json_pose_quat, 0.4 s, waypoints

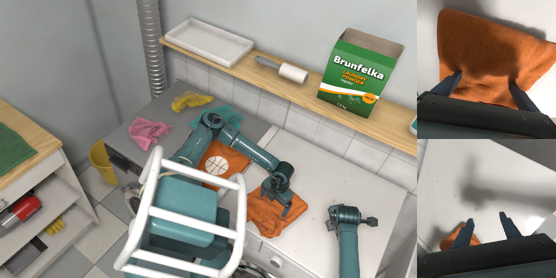R 580 73 965, 30 22 -93, -11 -96 -26, 56. L 445 266 874, 0 0 -100, 39 -92 0, 105. Base. Camera 1 -293 1998, 19 64 -75, 96 -28 1
{"right": {"position": [0.580, 0.073, 0.965], "rotation": [0.123, -0.979, 0.072, -0.145], "gripper": 0.056}, "left": {"position": [0.445, 0.266, 0.874], "rotation": [0.001, 0.980, 0.197, -0.001], "gripper": 0.105}, "base": [0.000, 0.000, 0.000]}

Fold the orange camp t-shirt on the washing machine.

{"right": {"position": [0.581, 0.073, 0.965]}, "left": {"position": [0.439, 0.266, 0.873], "rotation": [0.002, 0.954, 0.301, -0.005]}}
